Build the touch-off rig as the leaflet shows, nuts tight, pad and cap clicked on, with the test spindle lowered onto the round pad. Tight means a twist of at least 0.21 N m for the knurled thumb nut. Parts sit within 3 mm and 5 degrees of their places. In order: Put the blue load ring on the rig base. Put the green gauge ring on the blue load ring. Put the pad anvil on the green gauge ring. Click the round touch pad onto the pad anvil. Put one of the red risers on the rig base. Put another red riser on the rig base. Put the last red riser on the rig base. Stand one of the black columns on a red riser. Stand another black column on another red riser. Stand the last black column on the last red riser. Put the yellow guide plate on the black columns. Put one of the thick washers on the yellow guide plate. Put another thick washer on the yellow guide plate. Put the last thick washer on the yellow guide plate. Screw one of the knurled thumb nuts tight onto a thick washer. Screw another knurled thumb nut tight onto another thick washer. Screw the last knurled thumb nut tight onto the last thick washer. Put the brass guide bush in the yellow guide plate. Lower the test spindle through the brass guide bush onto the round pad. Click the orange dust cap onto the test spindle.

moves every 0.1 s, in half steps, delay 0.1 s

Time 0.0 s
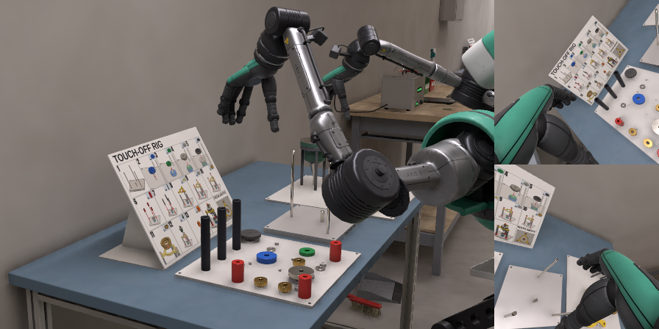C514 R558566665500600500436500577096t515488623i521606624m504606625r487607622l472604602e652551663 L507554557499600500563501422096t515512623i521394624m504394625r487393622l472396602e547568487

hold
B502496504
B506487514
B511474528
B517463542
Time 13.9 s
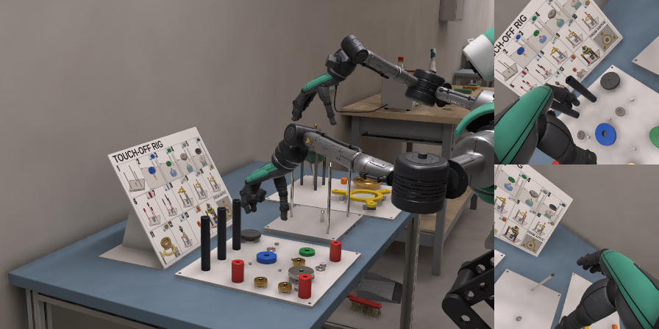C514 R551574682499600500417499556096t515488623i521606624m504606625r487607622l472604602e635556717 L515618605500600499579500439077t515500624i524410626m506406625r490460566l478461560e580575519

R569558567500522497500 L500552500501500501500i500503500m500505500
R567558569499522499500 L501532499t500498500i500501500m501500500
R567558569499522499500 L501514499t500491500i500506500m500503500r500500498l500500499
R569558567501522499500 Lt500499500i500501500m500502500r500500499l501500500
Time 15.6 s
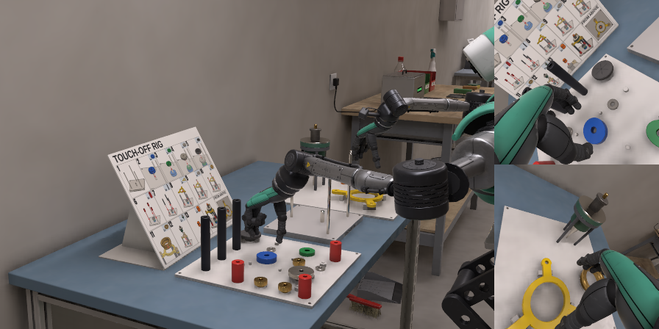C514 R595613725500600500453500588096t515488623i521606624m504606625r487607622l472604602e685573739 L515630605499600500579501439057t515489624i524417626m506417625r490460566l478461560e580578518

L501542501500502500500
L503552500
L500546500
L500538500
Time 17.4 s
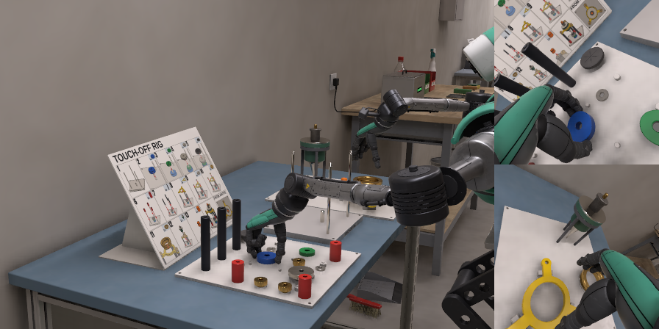C514 R595613725500600500453500588096t515488623i521606624m504606625r487607622l472604602e685573739 L515643605499600500579501438047t515486625i524425626m506424625r490460566l478461560e580581520

Lt501480496i499507498m500509498
Lt501482497i499508498r500500497l501500497
Lt501482497i499509499m500510498r500500497l501500497
Li499509499r500500497
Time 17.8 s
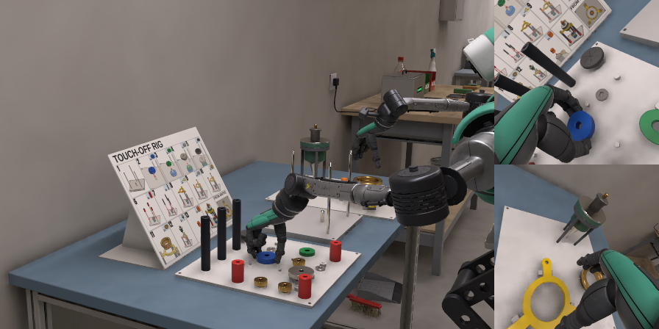C514 R595613725500600500453500588096t515488623i521606624m504606625r487607622l472604602e685573739 L515643605499600500579501438043t515483624i524425625m507425625r491460563l479461556e580581519

Lr500500497l500500498
Lr500500497l500500498
L500494500
L500470500r499499498l500499498
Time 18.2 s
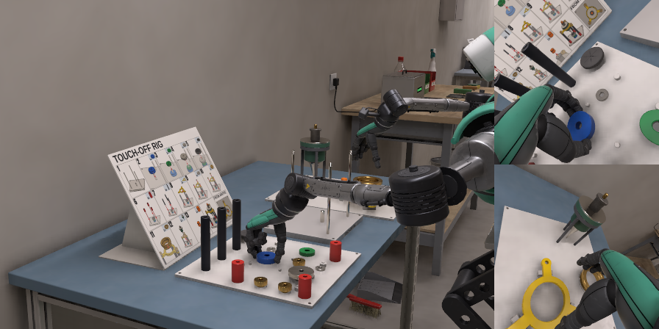C514 R595613725500600500453500588096t515488623i521606624m504606625r487607622l472604602e685573739 L515643605499600500579501438043t515483624i524425626m507425625r491460559l479461554e580581519

L500438500e500480497
L501408501e503470492
L501390501m499510497r500499499l500499499
L503382506
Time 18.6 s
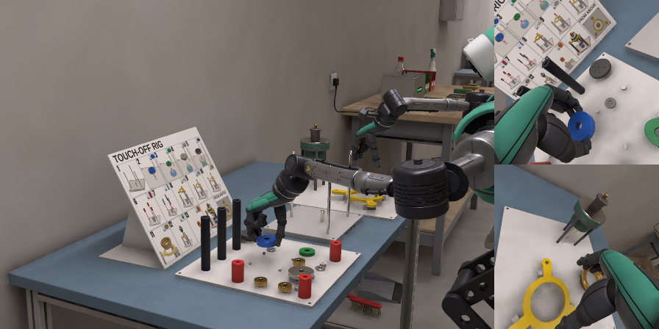C514 R595613725500600500453500588096t515488623i521606624m504606625r487607622l472604602e685573739 L515633605499600500579501438043t515483624i524425626m507425626r490460558l479460552e580577519

L508384514
L520394533r500499499l500499499
L532406555
L544426574
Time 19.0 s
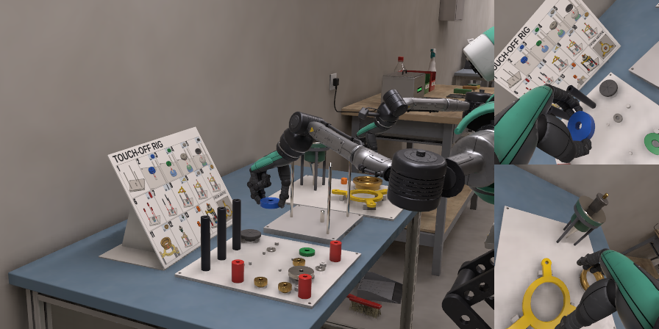C514 R595613725500600500453500588096t515488623i521606624m504606625r487607622l472604602e685573739 L518607610499600500579501438043t515483624i524425626m506425625r490459556l478459551e579574520

L551446586r499498499
L555462594e457492565
L558464597e458488572
L558466597e461488575
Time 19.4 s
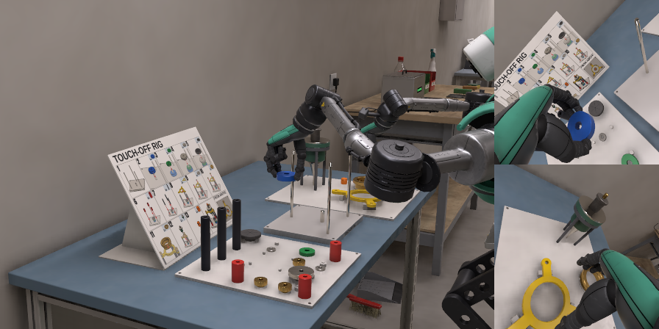C514 R595613725500600500453500588096t515488623i521606624m504606625r487607622l472604602e685573739 L528597625499600500579501438043t515483624i524425626m506425625r490457556l478458551e571572531

L561468597e465486580
L559470595
L558468597
L558470597
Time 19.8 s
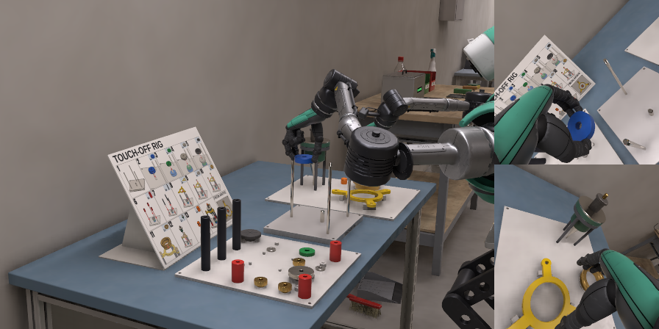C514 R595613725500600500453500588096t515488623i521606624m504606625r487607622l472604602e685573739 L542590647499600500579500438043t515483624i524425626m506425625r489457556l478458551e563569548

L558476597
L555504591e495490588
L549538578503500500500e499504569
L532576549e500526538
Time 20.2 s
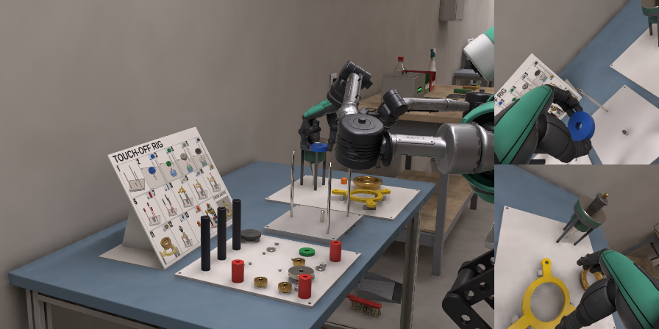C514 R595613725500600500453500588096t515488623i521606624m504606625r487607622l472604602e685573739 L553589666499600499579500438043t515483624i524425626m506425625r489457556l478458551e561567569

L515600525e501544513
L504614507e502550496
L503612500e503548489
L502606496500500500500e503546489
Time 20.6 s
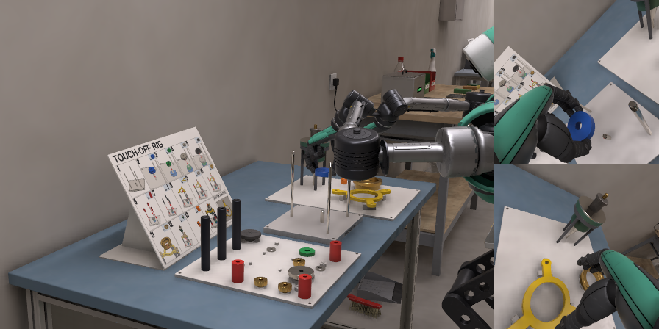C514 R595613725500600500453500588096t515488623i521606624m504606625r487607622l472604602e685573739 L556610672499600500579501439043t515483624i524425626m506425625r489457556l478458551e561574573

L500594497e504542493
L501570499e504532496
L500542500e504518499
L500518500
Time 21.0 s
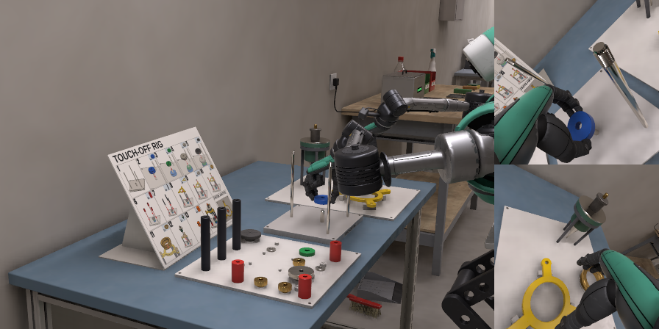C514 R595613725500600500453500588096t515488623i521606624m504606625r487607622l472604602e685573739 L556627672500600500579500439043t515483624i524425626m506425625r489457556l478458551e562583571

Lt500482497
hold
hold
L501500499
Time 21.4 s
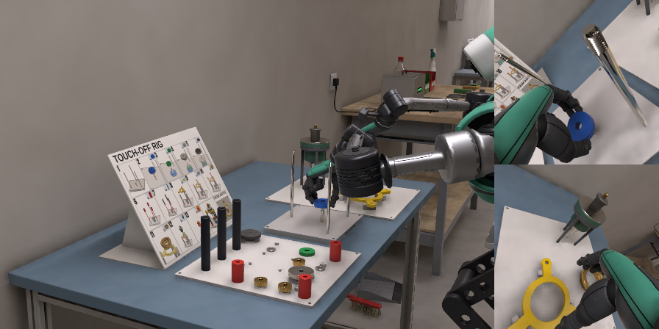C514 R595613725500600500453500588096t515488623i521606624m504606625r487607622l472604602e685573739 L556629672500600500579500439043t515483624i524426626m506425625r489457556l478458551e562584571

L501506499499500501500
L501510499497500503500
L501510499
L501510499500500503500
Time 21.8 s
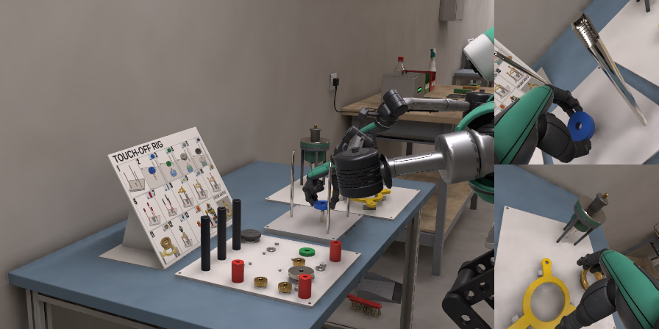C514 R595613725500600500453500588096t515488623i521606624m504606625r487607622l472604602e685573739 L556631672498600499579501439043t515483624i524426626m506425625r489457556l478458551e562584572

L501510499
L501510499
L500510500
L500510500
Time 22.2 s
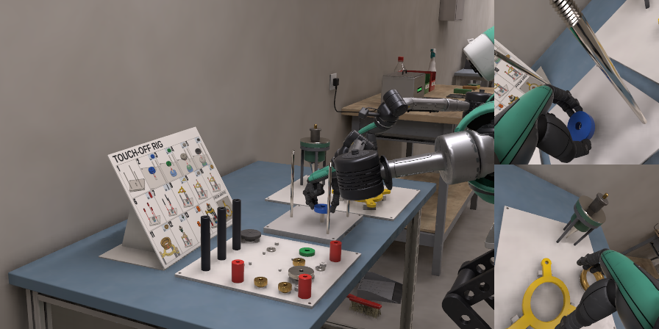C514 R595613725500600500453500588096t515488623i521606624m504606625r487607622l472604602e685573739 L557633671498600499579501439043t515483624i524426626m506425625r489457556l478458551e562585572

L501510501
L500508500
L501510499
L501510499
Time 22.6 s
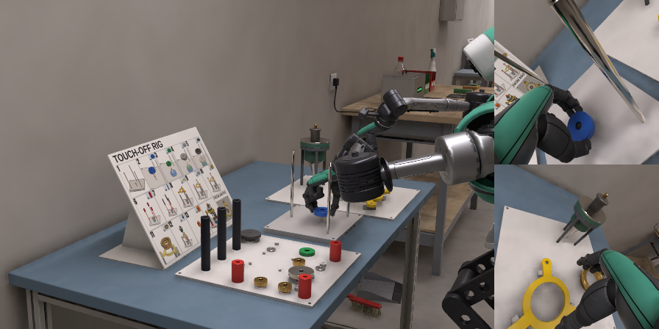C514 R595613725500600500453500588096t515488623i521606624m504606625r487607622l472604602e685573739 L556636672498600499579502439043t515483624i524426626m506425625r489457556l478458551e563586572

L501510499
L500510500
L500510500
L500510500
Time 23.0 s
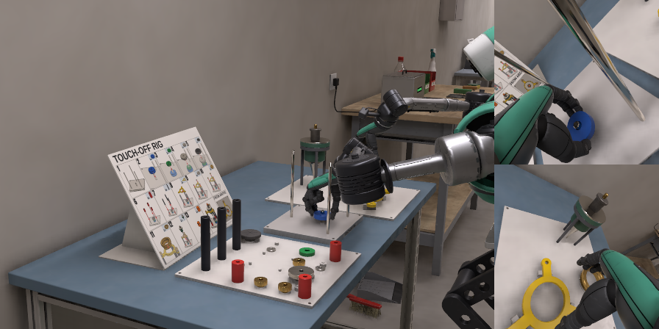C514 R595613725500600500453500588096t515488623i521606624m504606625r487607622l472604602e685573739 L556638671498600499579501439043t515483624i524426626m506425625r489457556l478458551e563588572

L500510500
L500510500
L500508500
L501506499
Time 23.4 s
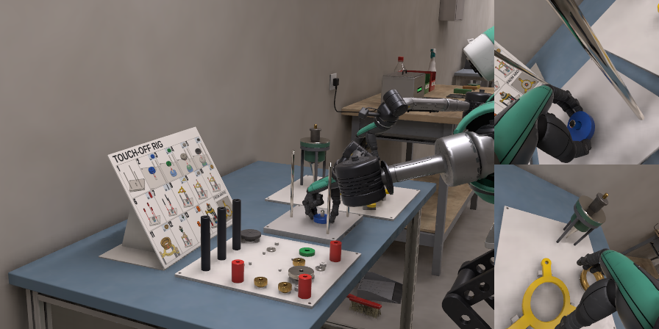C514 R595613725500600500453500588096t515488623i521606624m504606625r487607622l472604602e685573739 L556641672498600499579501439043t515483624i524426626m506425625r489457556l478458551e563589572

L501504499
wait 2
Lt500490499i500505499m500506498
L500500500t500499500i500501500m500501500
L500496500t500501500i500499500m500499500
L501488499t500501500i500498500m500498500
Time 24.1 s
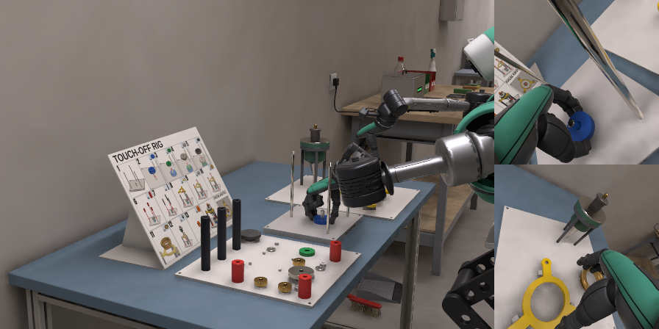C514 R595613725500600500453500588096t515488623i521606624m504606625r487607622l472604602e685573739 L556641672498600499579501439044t514484624i524425626m506425625r489457556l478458551e563589572

L501464499t500502500i500498500m500498500e494478503
L500436500500498500500t500502500i500497500m500498500
L500410500500496500500t500503500i500495500m500496500r500501502l500501501
L500394500500494500500i500496500m500497500r500502504l500502504
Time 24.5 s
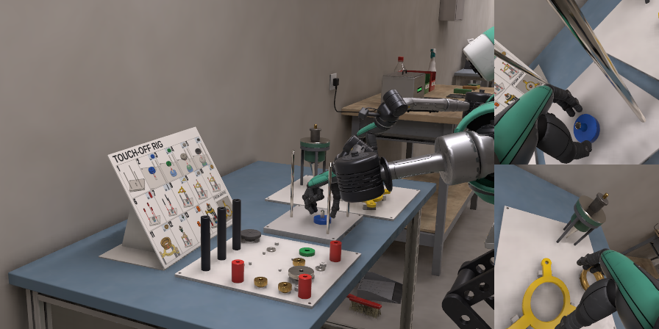C514 R595613725500600500453500588096t515488623i521606624m504606625r487607622l472604602e685573739 L556635671498600499579502439049t515486624i524423626m506422626r489457556l478458551e562586572

L500386500499494499500t500501500i500498500r501503505l501503504e494450514
L500386500499494499500r500501506l501501505e495446515
L500384497500494500500t500499500r500500504e497446514
L498388489500492500500r500500503l500500502e498450507
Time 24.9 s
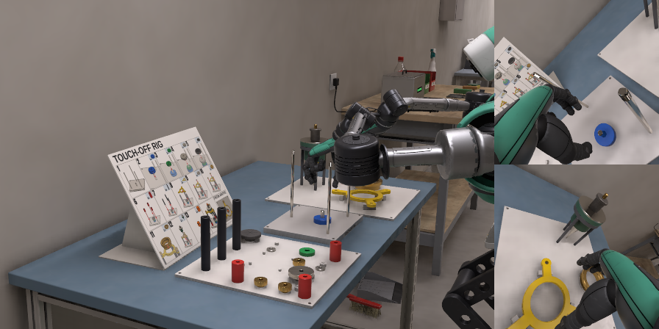C514 R595613725500600500453500588096t515488623i521606624m504606625r487607622l472604602e685573739 L557615671498600499581501442054t514488624i524419626m506419626r490459560l478461554e561576574

L491396467500492500500r500500502l500500502e499456490
L485408443500492500500r500500502e498462460
L478432419499494499500r500500502l501500502
L473458404499494499500
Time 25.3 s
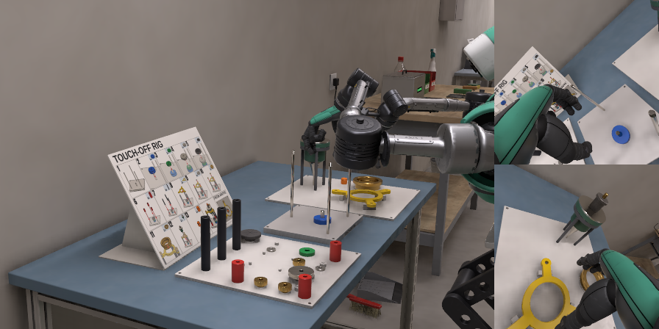C514 R595614725500600500453500588096t515488623i521606624m504606625r487607622l472604602e685573739 L555591665498600499585502447053t514487624i524419626m506419626r490459564l478461558e561567571

R500498500 L472498400501492499500
L475534403500492500500
L477566414499492499500
L481586427499492499500
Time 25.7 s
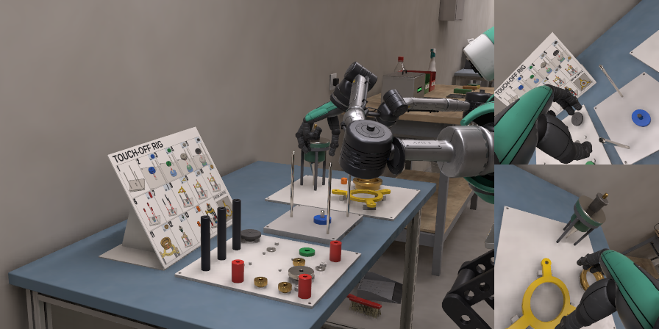C514 R595613725500600500453500588096t515488623i521606624m504606625r487607622l472604602e685573739 L549589645498600500587502452053t514487624i524419626m506419626r490459566l479461559e562568552

L484594436499492499500e529528423
L483594439500494500500e535522426
L483594439500494500500
L485592437500494500500
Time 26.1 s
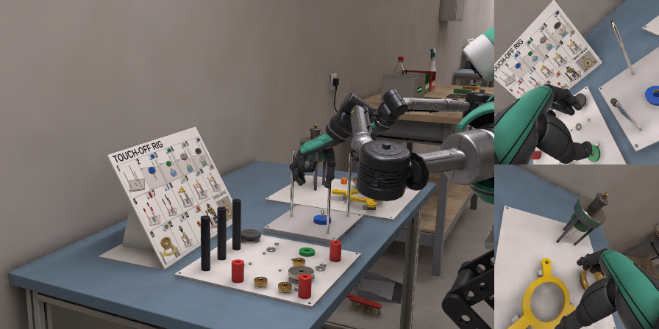C514 R595613725500600500453500588096t515488623i521606624m504606625r487607622l472604602e685573739 L545607631499600500590501456053t514487624i524419626m506419626r490459566l479461559e568575536

L485588440500494500500
L486578447500494500500
L490556463
L494536476500498500500
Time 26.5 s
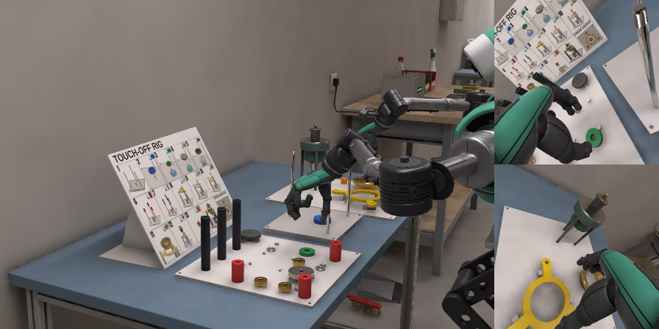C514 R595613725500600500453500588096t515488623i521606624m504606625r487607622l472604602e685573739 L542623620499600500591501460053t514487624i524419626m506419626r490459566l479461559e576578524

L498516489
hold
L500498500
hold
L500502500t501497500i500503500m500503500
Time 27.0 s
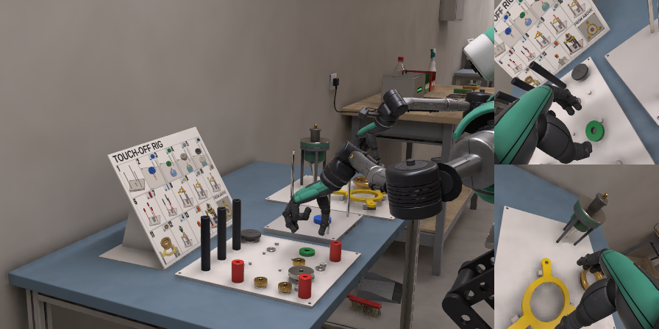C514 R595613725500600500453500588096t515488623i521606624m504606625r487607622l472604602e685573739 L541630616499600500592501461053t514487624i524419626m506419626r490459566l479461559e578579521

L500520500501498499500t501495500
L500542500t501483498i499508499m500508498r500500498l500500498
L500552500t500496499i500503499m500503499r500501500l500500501
L500548500t500503500i500499500m500499500l500500501
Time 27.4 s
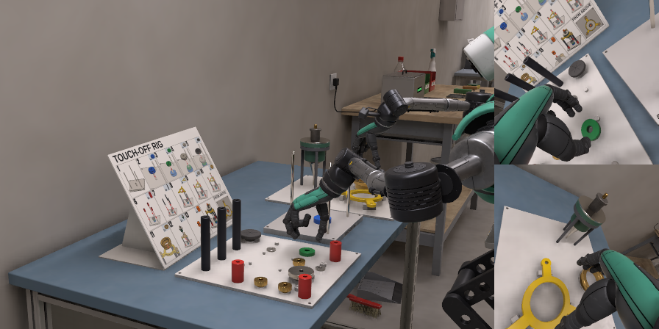C514 R595613725500600500453500588096t515488623i521606624m504606625r487607622l472604602e685573739 L541636616500600500592500462037t515477624i523425625m506425624r490459565l479461558e578580522

L500538500r500500501
L501530499
L501518499
hold
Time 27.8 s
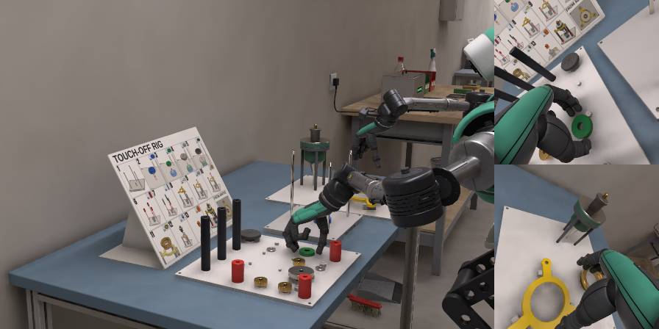C514 R595613725500600500453500588096t515488623i521606624m504606625r487607622l472604602e685573739 L541643616500600501592500462046t515483624i524422625m506422625r490460566l479461560e578583522

Lt500501500
hold
Lt500497500i500503500m500502500
Lt500495500i500505500m500505500
hold
Lt500496500i500505500m500504500
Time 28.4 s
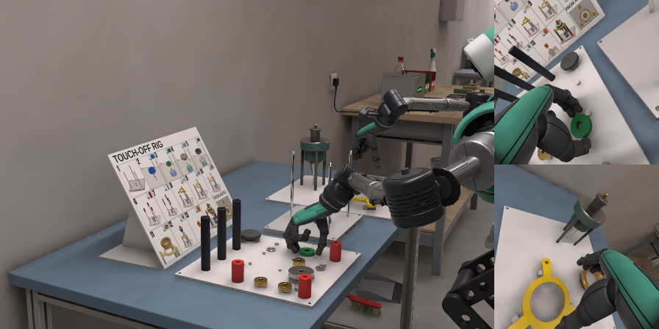C514 R595613725500600500453500588096t515488623i521606624m504606625r487607622l472604602e685573739 L541643616500600501592501462041t515481624i524425625m506426625r490460566l479461560e578583522

Lt500496500i500505500m500504500
Li500505500m500505500
Lt500501500i500505500m500499500
Lt500495499i500502499m500501499l500500499
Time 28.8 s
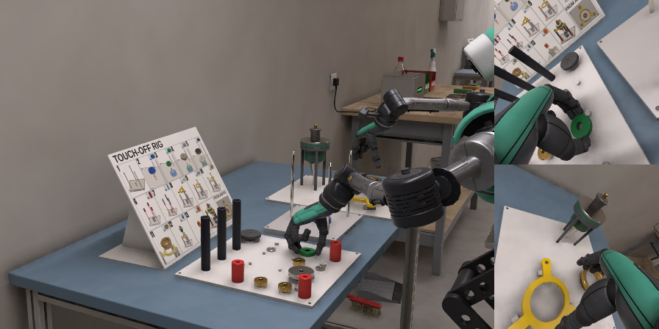C514 R595613725500600500453500588096t515488623i521606624m504606625r487607622l472604602e685573739 L541643616500600501592501462036t515480625i524429626m506429626r490460566l479461560e578583522

Lt500489498i499504499m500504499r500500497l500500497
Lt501484497i499506498m500507498l501500497
Lr500500497
Li499507499m500507498r500500497l501499497
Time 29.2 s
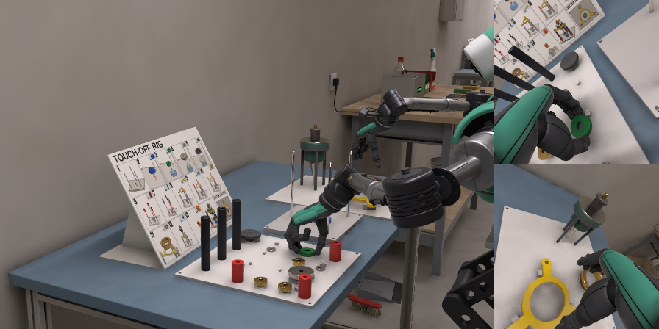C514 R595613725500600500453500588096t515488623i521606624m504606625r487607622l472604602e685573739 L541644616500600501592501462034t515478624i524430625m506429625r490460563l479461557e578583522

hold
Lr500500497
Lt501485497r500500497l500500498
L500496500
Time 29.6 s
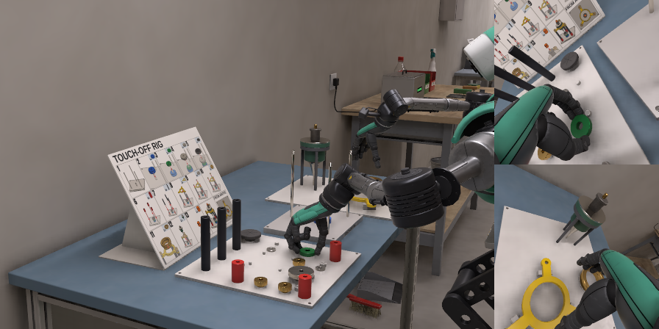C514 R595613725500600500453500588096t515488623i521606624m504606625r487607622l472604602e685573739 L541643616500600501592501462033t515478624i524430625m506429625r490460560l479460554e578583522

L500472500r500499497l500500498
L499440501500502500500e499476496
L499408501500504500500
L500390500500506500500i499507498r499499499l500499499
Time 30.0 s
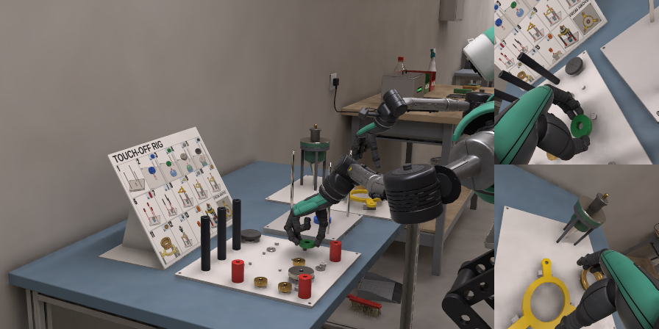C514 R595613725500600500453500588096t515488623i521606624m504606625r487607622l472604602e685573739 L541636616500600501592500461033t515478624i524430626m506429625r490459557l479460552e578581522

L501384501500506500500
L501382501500506500500
L503382506500506500500r500498499l500499499
L502386514499506499500
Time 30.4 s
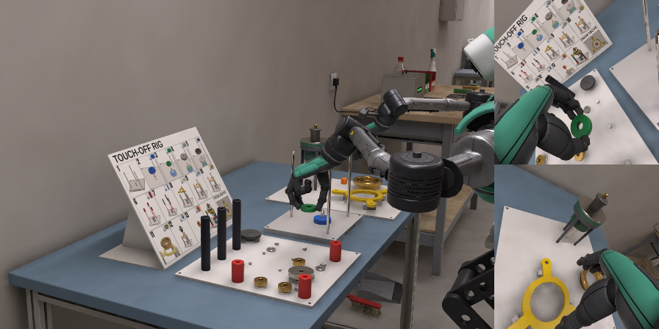C514 R595613725500600500453500588096t515488623i521606624m504606625r487607622l472604602e685573739 L541612616499600501590501457033t515478624i524430625m506429625r490458556l478459551e578575521

L509396536499508499500e466472543
L515412563500508500500
L524438587500506500500
L528462603500506500500
